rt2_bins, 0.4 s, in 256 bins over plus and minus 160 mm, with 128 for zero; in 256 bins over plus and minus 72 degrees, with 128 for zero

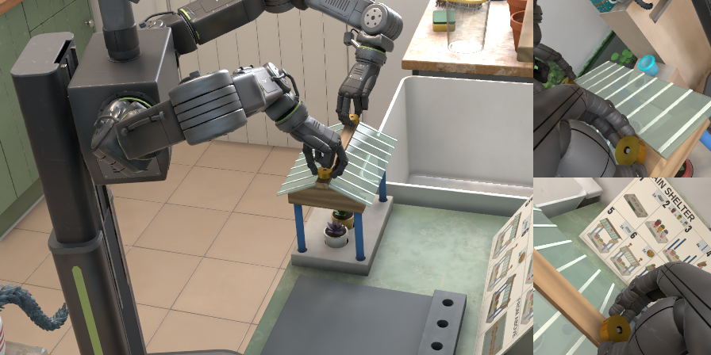R 424 -155 234, 0 0 -100, 97 -23 0, 23, tips 13 21 105, 20 56 105, 6 57 106, -8 34 47, -18 35 43. L 493 45 234, 0 0 -100, 61 79 0, 23, tips 14 -21 104, 20 -57 105, 5 -56 105, -8 -34 48, -18 -35 43. Base. Camera 385 -1448 1043, -5 84 -53, 100 0 -8

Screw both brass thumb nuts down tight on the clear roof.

0 128 130 128 128 128 164 146 128 125 128 128 132 128 128 133 128 128 128 132 128 127 130 128 130 128 128 128 199 152 128 131 128 128 124 128 128 125 128 128 128 132 128 129 131 128 128 128
